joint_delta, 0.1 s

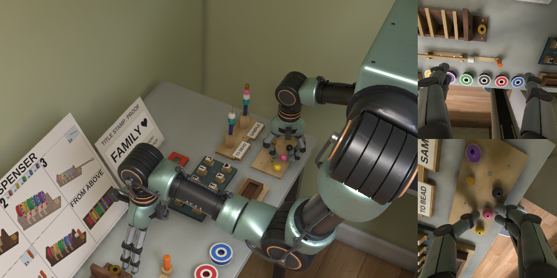R joints -7 13 80 13 -74 154, 359 -327 828, 0 0 -100, -92 -40 0, 26, tips 0 -22 146, 12 21 146, -12 21 147. L joints 13 -10 85 -9 -98 91, 487 175 971, 0 0 -100, 0 -100 0, 126, tips 0 75 145, 12 -74 147, -12 -74 147. Torso joints 945. Base. Camera 15 868 2127, 30 -63 -71, -89 -45 2

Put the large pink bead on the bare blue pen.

R500500501500500500494t500505500i500496500m500496500 B500500500
